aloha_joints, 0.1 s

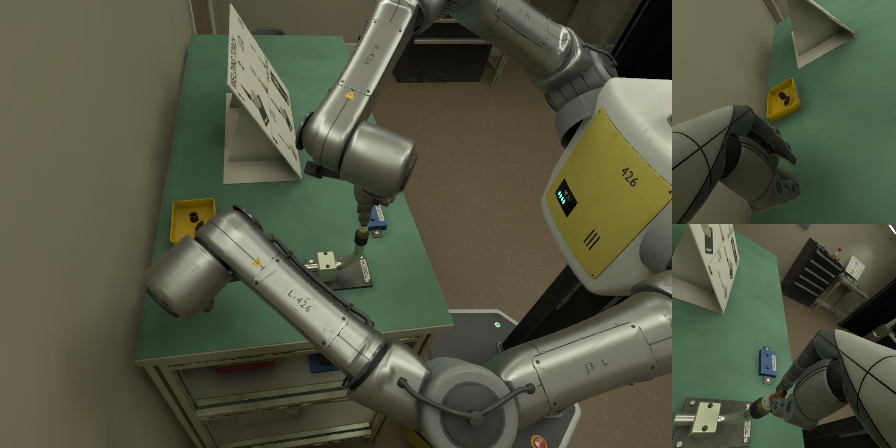R joints 121 23 -111 78 -53 102 -8, 520 0 177, 0 0 -100, -34 -94 0, 0, tips 17 39 134, 17 62 136, 7 48 70, -11 45 61. L joints 70 32 -42 66 82 -73 -27, 799 104 77, 0 0 -100, -42 91 0, 17, tips 16 -32 134, 26 -65 135, 7 -65 135, -11 -47 60. Torso joints 652. Base. Camera 638 488 688, -9 -67 -74, -100 5 8
[1.216, 0.552, -0.732, 1.145, 1.429, -1.271, -0.474, 0.16, 0.016, -0.032, 0.134, 0.026, -0.065, 0.135, 0.007, -0.065, 0.135, -0.011, -0.047, 0.060, 2.109, 0.406, -1.939, 1.364, -0.933, 1.788, -0.146, 0.00, 0.017, 0.039, 0.134, 0.017, 0.062, 0.136, 0.007, 0.048, 0.070, -0.011, 0.045, 0.061, 0.652, 0.000, 0.000, 0.000]

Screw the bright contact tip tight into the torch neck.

[1.217, 0.552, -0.732, 1.144, 1.430, -1.272, -0.474, 0.02, 0.015, -0.049, 0.129, 0.023, -0.056, 0.132, 0.007, -0.058, 0.132, -0.011, -0.046, 0.060, 2.052, 0.426, -1.995, 1.259, -0.673, 1.791, 0.233, 0.00, 0.018, 0.049, 0.131, 0.020, 0.050, 0.132, 0.007, 0.049, 0.068, -0.011, 0.045, 0.061, 0.652, 0.000, 0.000, 0.000]
